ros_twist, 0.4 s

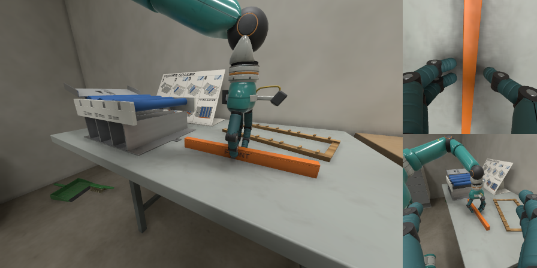R 329 -207 1064, 26 96 -7, 97 -26 4, 126, tips 0 -75 146, 12 74 147, -12 74 147. L 464 150 789, 0 0 -100, -100 -8 0, 36, tips 0 27 145, 12 -26 146, -12 -26 146. Base. Head 34 17. Camera 168 53 917, 79 54 -30, 56 -83 0

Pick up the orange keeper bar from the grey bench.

right_twist: {linear: {x: 0.000, y: 0.000, z: 0.000}, angular: {x: 0.00, y: 0.00, z: 0.00}}
right_gripper: {position: 0.126}
right_thumb: {thumb_x: 0.000, thumb_y: 0.000, thumb_z: 0.000}
right_index: {index_x: 0.000, index_y: 0.000, index_z: 0.000}
right_middle: {middle_x: 0.000, middle_y: 0.000, middle_z: 0.000}
left_twist: {linear: {x: 0.000, y: 0.000, z: 0.000}, angular: {x: 0.00, y: 0.00, z: 0.00}}
left_gripper: {position: 0.027}
left_thumb: {thumb_x: 0.000, thumb_y: -0.009, thumb_z: -0.001}
left_index: {index_x: 0.000, index_y: 0.014, index_z: -0.001}
left_middle: {middle_x: 0.000, middle_y: 0.014, middle_z: -0.001}
cmd_vel: {linear: {x: 0.000, y: 0.000}, angular: {z: 0.000}}
head: {pan: 0.00, tilt: 0.00}
